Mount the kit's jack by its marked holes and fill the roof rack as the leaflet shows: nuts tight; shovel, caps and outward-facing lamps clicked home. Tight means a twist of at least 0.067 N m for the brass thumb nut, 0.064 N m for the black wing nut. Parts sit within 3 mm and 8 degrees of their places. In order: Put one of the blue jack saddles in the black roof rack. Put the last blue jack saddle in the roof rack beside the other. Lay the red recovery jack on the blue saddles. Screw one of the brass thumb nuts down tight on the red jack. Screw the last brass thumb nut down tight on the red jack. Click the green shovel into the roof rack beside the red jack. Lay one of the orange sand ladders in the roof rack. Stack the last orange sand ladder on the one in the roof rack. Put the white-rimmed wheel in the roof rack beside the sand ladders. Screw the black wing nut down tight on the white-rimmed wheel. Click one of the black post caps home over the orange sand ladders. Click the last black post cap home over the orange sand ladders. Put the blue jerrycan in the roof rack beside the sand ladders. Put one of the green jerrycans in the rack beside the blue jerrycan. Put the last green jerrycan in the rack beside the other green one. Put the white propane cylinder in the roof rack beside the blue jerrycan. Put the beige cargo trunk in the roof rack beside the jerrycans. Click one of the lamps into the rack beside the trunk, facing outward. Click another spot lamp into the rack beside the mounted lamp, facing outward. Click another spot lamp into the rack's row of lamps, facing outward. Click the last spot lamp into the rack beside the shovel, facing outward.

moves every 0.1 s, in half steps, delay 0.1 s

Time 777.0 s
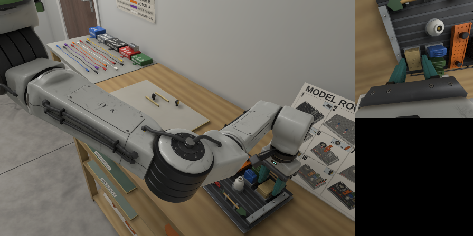C536 R570647369500600500445500583042e501573321

R464446565500516500500
R443476599500524503500
R433496619500528503500
R433502619500530500500e516514543
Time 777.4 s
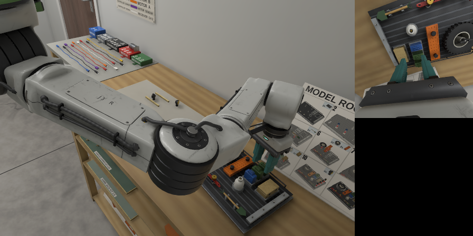C536 R563636382499600500453500588038e502569322

R433502619500530500500
R430504619500530500500
R431504621500530500500e516520567
R433502619500528500500e515516571
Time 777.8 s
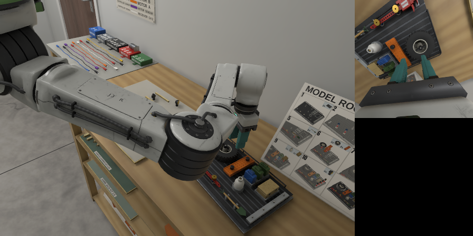C536 R548636407499600500474500596038e505573333

R431502618500528500500e514516581
R431504618500530500500e510518586
R433502619501530498500e507514592
R433502619503530500500e502514598
